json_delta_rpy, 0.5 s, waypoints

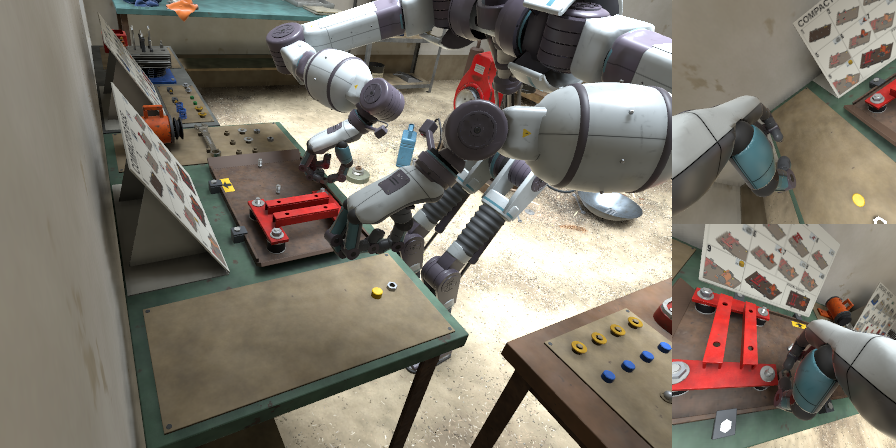R 521 4 66, 0 0 -100, 88 -47 0, 5, tips 24 38 133, 27 74 135, 9 55 81. L 649 417 176, 0 0 -100, -100 9 -1, 16, tips 24 -33 133, 26 -84 135, 9 -54 93. Base. Camera 978 856 608, -42 -70 -57, -89 44 12

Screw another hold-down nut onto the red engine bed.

{"right": {"position": {"x": 2.8, "y": 5.5, "z": 1.4}, "rotation": {"roll": 0.1, "pitch": 0.1, "yaw": 0.5}, "grip": 0.00, "thumb": {"thumb_x": 0.3, "thumb_y": 2.9, "thumb_z": -1.1}, "index": {"index_x": 0.0, "index_y": -2.5, "index_z": -1.3}, "middle": {"middle_x": 0.0, "middle_y": 0.0, "middle_z": -0.1}}, "left": {"position": {"x": 0.0, "y": 0.0, "z": -0.6}, "grip": 0.13, "thumb": {"thumb_x": 0.0, "thumb_y": 0.2, "thumb_z": 0.0}, "index": {"index_x": 0.0, "index_y": -0.1, "index_z": 0.0}, "middle": {"middle_x": 0.0, "middle_y": 0.2, "middle_z": -0.5}}, "base": {"forward": 0.1, "left": 0.1, "turn_left": 0.0}}
